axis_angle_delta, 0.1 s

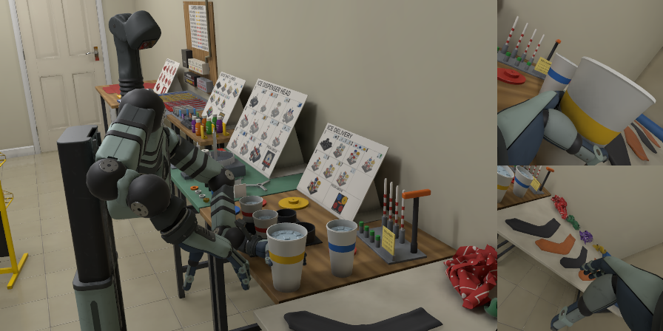R 214 -643 324, 0 0 -100, 100 0 0, 81, tips 13 -10 103, 18 89 104, 3 90 105, -11 90 102. L 431 -147 85, 17 -98 -11, -99 -17 -1, 81, tips 13 8 102, 17 -94 99, 3 -89 105, -10 -93 100. Base. Camera 186 -1502 813, 11 95 -31, 99 -13 -5

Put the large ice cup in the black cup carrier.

right position: 0.0 0.0 0.0
left position: -0.1 0.0 0.0; rotation: 0.23 0.96 -0.18 0.2; gripper: 7.2; thumb: 0.0 -1.9 0.3; index: 0.0 1.1 0.5; middle: 0.1 1.9 0.1; ring: 0.0 0.1 0.1
base: 0.0 0.0 0.0
